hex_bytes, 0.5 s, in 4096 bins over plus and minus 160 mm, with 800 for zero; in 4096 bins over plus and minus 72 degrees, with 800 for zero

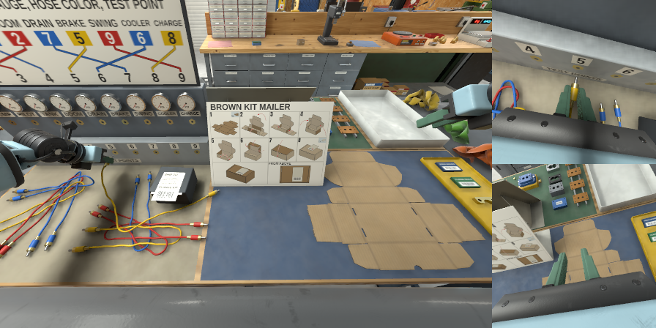R 442 239 359, 0 82 58, 100 0 0, 27. L -511 463 450, -1 83 56, 100 1 0, 14. Base. Head 0 47. Camera 547, 0 73 68, 100 0 0

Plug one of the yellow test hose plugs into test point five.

800800800800800800C12800800800800800800FFF800800800800800
